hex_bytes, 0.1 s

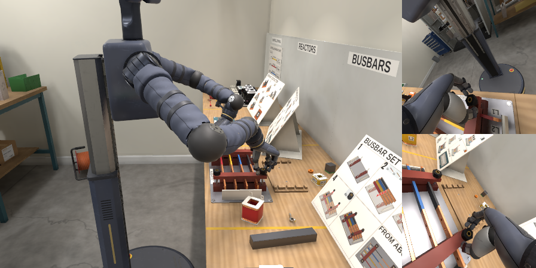R 228 524 988, -1 100 -1, 84 1 55, 35, tips 14 22 124, 24 72 125, 7 72 125, -10 40 61, -21 39 55. L 54 524 1206, 0 100 0, 82 0 57, 35, tips 15 -22 124, 23 -72 125, 6 -72 125, -10 -40 61, -22 -41 55. Base. Camera 1464, 0 36 93, 100 1 0

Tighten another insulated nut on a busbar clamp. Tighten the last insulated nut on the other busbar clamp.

7FC8047FB8067FB641A2B8008008008008008008008008008008008008008008008008008007FC7F8578A2480080080080080080080080080080080080080680C811800800800
